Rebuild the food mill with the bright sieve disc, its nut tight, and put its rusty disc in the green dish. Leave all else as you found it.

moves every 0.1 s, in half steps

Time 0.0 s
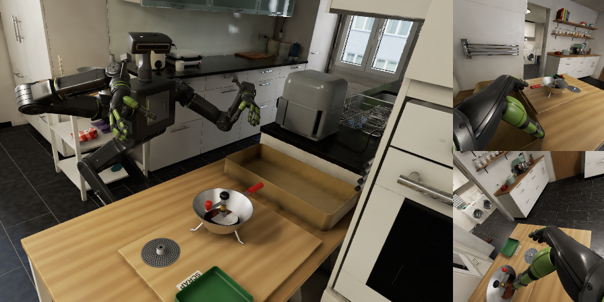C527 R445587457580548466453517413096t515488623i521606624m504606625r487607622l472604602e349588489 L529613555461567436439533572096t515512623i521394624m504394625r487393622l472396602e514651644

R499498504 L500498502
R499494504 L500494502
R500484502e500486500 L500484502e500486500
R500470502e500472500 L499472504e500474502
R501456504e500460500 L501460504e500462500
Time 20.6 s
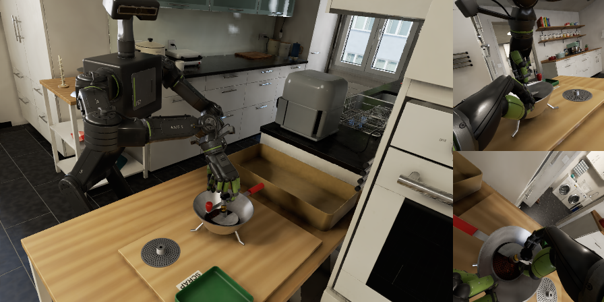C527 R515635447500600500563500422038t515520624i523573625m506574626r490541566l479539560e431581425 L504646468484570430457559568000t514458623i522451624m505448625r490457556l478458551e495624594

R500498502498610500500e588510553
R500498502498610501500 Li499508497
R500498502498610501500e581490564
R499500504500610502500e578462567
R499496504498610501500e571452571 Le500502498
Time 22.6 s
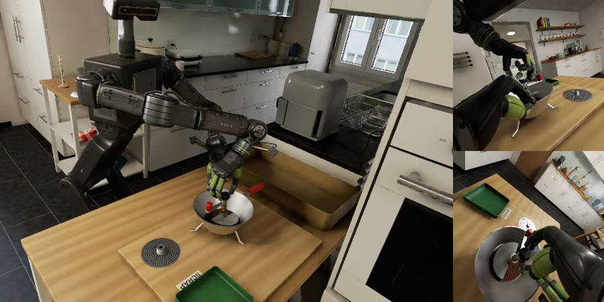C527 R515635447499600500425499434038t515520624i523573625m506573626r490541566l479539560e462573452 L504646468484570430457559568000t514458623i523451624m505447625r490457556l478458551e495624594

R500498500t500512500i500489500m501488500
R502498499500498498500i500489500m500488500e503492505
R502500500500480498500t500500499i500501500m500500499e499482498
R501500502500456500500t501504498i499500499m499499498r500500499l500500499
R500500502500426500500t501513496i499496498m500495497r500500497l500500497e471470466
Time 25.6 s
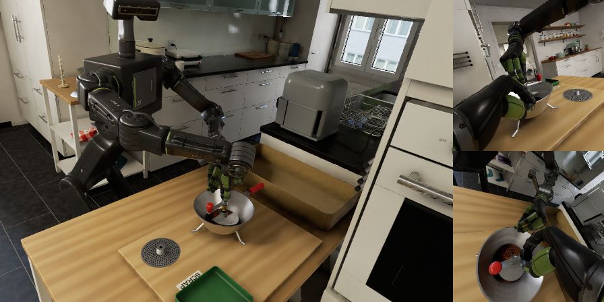C527 R515635446501600501494499600023t514528624i524565625m507566625r489543556l478542551e448584437 L504646468485570430457559568000t515458623i523451624m507448624r490457556l478458551e495624594

hold
R500496502498500501500t501516496i499495499m499492497
R500496502498504501500t501506499i500498500m500497499
R500496502498522501500t500499500i500501500m500501500
R497498503496546499500t500497500i500503500m500503500
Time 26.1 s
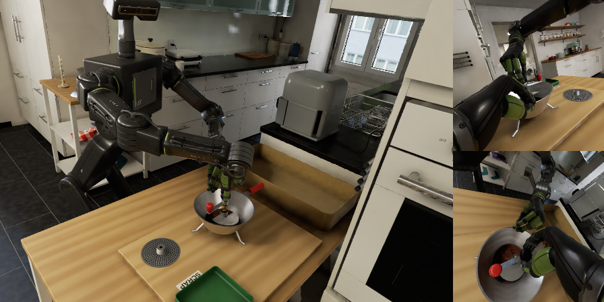C527 R516635446500600500505500600026t514526624i524566625m507567625r489543556l478542551e447584436 L504646468485570430457559568000t515458623i523451624m507447624r490457556l478458551e495624594

R497500503496576499500t500496500i500505500m500505500e424498444
R498500501498596500500t501495500i500507500m500506500r500499502l500499501
R497498503500600500500i500504500r500498506l501498505
R497496503499596498500m500502500r500498505l500499504e429476463
R499496504499588498500r500500505l501499506 Lt505470484i498506497
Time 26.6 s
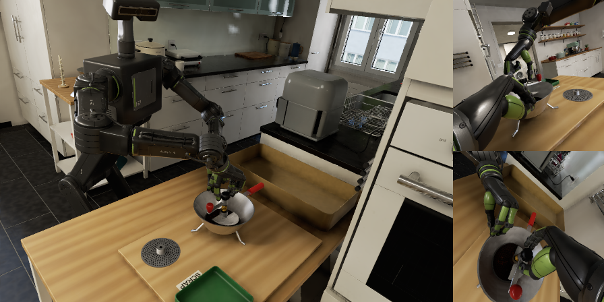C527 R515635446499600499578501563037t515521624i524573625m507574625r490541561l478540555e426581423 L504646468485570430457559568000t515458623i523451624m507447624r490457556l478458551e495624594

R499496504499580498500r500499505
R499498504500574498500i500501500r500499505l501499504
R499498504500574500500e492468498
R500498502500572500500
R500496502498570500500
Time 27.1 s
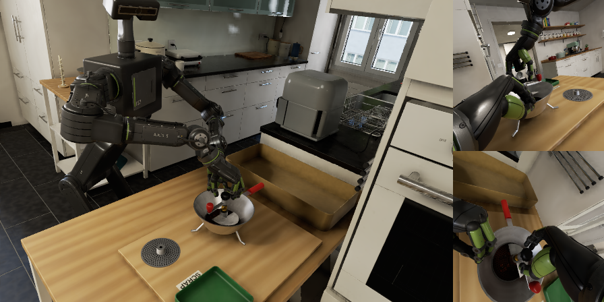C527 R515635446499600500600501500038t515520624i524574625m507574625r490540566l479539559e420574421 L504646468485570430457559568000t515458623i523450624m507447624r490457556l478458551e495624594

R498500501498576500500 Lm498519487
R500496502499584498500e536494513
R501496502499592498500
R503496503498600500500e572494533
R501498504498608500500
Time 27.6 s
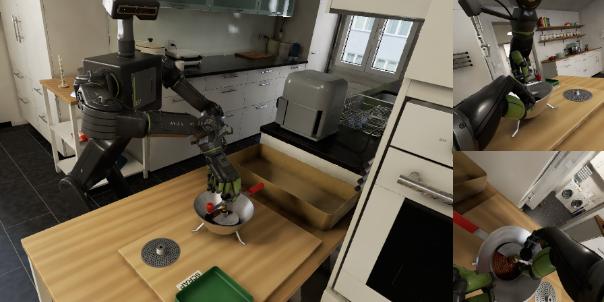C527 R515635446500600500567500426038t515520624i524574625m507574625r490540566l479539559e431573425 L504646468485570430457559568000t514458623i523450624m505447624r490457556l478458551e495624594

R501496502498610500500e590500554
R500498502498610501500
R500498502498610501500
R499500504498610501500e575504569
R499500504500608502500e568480573
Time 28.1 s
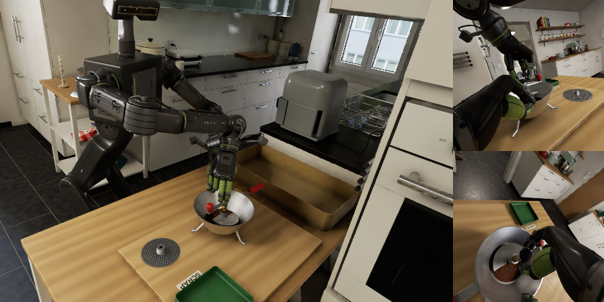C527 R515635446500600500473499404038t515520624i524574625m507574625r490540566l479539559e452574440 L504646468485570430457559568000t514458623i523450624m505447624r490457556l478458551e495624594

R499494504498604500500e563470576
R499494504498584500500e544486561
R500496502498558500500e530496545
R500498500500532500500
hold
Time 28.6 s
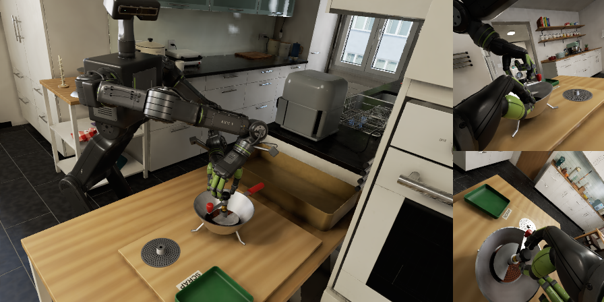C527 R516635447499600500425499434038t515520624i524574625m507574625r490540566l479539559e462570454 L504646468485570430457559568000t514458623i523450624m505447624r490457556l478458551e495624594

hold
hold
Rt500507500i500494500m500493500
R497498503499496498500t500511500i500489500m500488500
R497498503500476498500t500511500i500489500m500488500
R498496501500452500500t500503500i500496500m500499499
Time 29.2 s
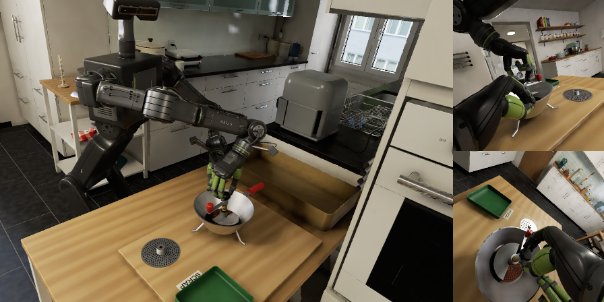C527 R516635447500600500430500429025t515527625i524567626m507567626r490540566l479539559e461569452 L504646468485570430457559568000t514458623i523450624m505447624r490457556l478458551e495624594

R498498501500426500500t500506498i499499499m499497498r500500499l500500499
R498498501502404500500t501515495i498496498m499494496r500500497l501500498e458466454
R498498501501394502500t501520493i498492497m499490496l501500497
R496498501501392502500r500500497
R496498501502392500500t500520494i499490497m500489496r500500497l501501497e430482441
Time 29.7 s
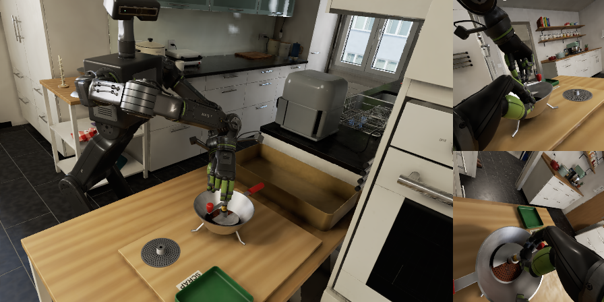C527 R516635447500600500509500400023t516528624i523567625m506566625r490540563l479539557e449562439 L504646468485570430457559568000t514458623i523450624m505447624r490457556l478458551e495624594

R496498501502392500500t500519494
R496498501502392500500t499519494r500500497l500501498e419498444
R496498501502392500500r500501497l500500498
R498498501502402500500e431508462
R497500503502408500500r500501497l500501498
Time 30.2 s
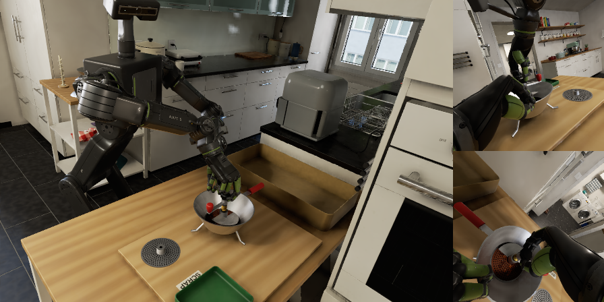C527 R515635446500600499588500452023t516529624i524567625m506567625r490541559l479540553e429561426 L504646468485570430457559568000t514458623i523450624m505447624r490457556l478458551e495624594

R497500503502418500500
R495500503504428501500
R498500501504436501500m500488496r500501499l500501499
R498500501502438500500 Li499506498
R498500501501438502500e498542493
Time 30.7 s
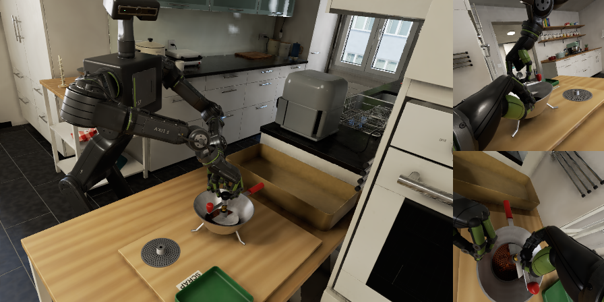C527 R515634446501600499598500517023t515529624i524566625m506567625r490542557l478541551e421565422 L504646468485570430457559568000t514458623i523450624m505447624r490457556l478458551e495624594

R499500504501436502500r500501499e503560495
R499500504503434503500e516568500
R499498504503426503500e531570510 Le499500498
R498498501502414500500
R498498501502404500500
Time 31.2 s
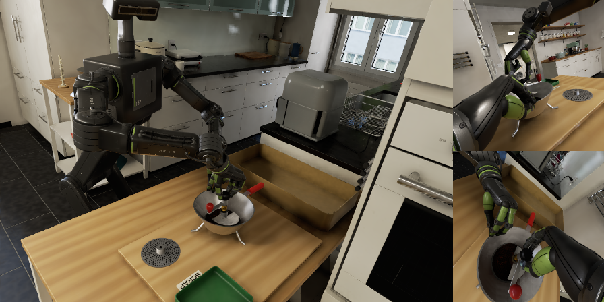C527 R515634446500600499567500575023t514528624i524566625m506567625r490543556l478542551e427581423 L504646468485570430457559568000t514458623i524451624m505447624r490457556l478458551e495624595

R500498502500396500500
R500496502500402500500
R498496501500420502500
R498496501500448502500
R498496501500476500500
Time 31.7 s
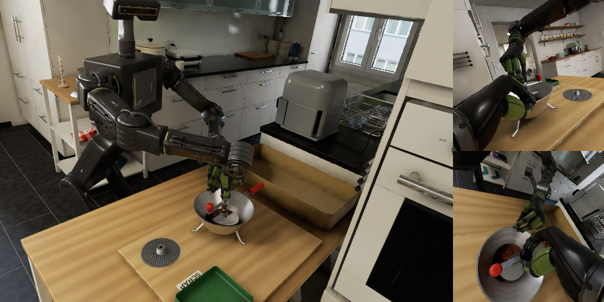C527 R516635446500600500497500600023t514528624i524566625m506566625r490543556l478542551e448583437 L504646468484570430457559568000t514458623i524451624m505447624r490457556l478458551e495624594

hold
hold
R498496501498500501500t500516495i499493498m500491497
R498494501498504501500t500506499i500498500m500497499
R497496503498522500500t500499500i500501500m500501500
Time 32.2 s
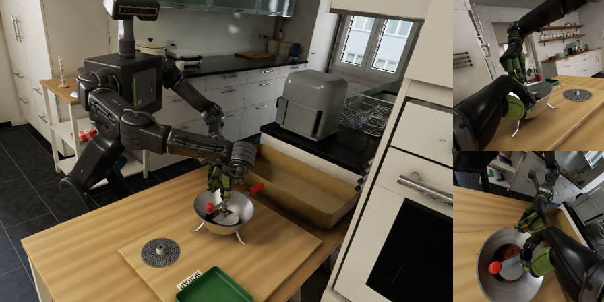C527 R516635446500600500495500600024t514528624i524566625m506567625r490543556l478542551e449583437 L504646468485570430457559568000t514458623i524451624m505447624r490457556l478458551e495624594

R497498503498546500500t500497500i500503500m500503500
R495500503498576500500t501496500i500505500m500505500e429498445
R497500503498596500500t501494500i500507500m500506500r500498503l500500502
R497498503499600498500i500506500r500498506l500499503
R499496506499596498500i500502500m500502500r500498506l501497505e424476464
